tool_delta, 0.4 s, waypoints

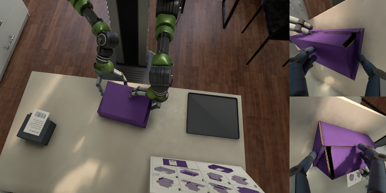R -129 950 446, 36 75 -56, 93 -22 30, 107, tips 0 -64 145, 12 58 147, -12 62 146. L 12 933 372, -52 85 6, 78 50 -38, 107, tips 0 61 146, 12 -65 146, -12 -62 146. Base. Camera 1034, 2 92 39, 100 -2 0

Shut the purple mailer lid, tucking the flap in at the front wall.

R521470440500494509486t500510501i500496500m500492501 L503501502495501502482t500495502i500508502m500499500
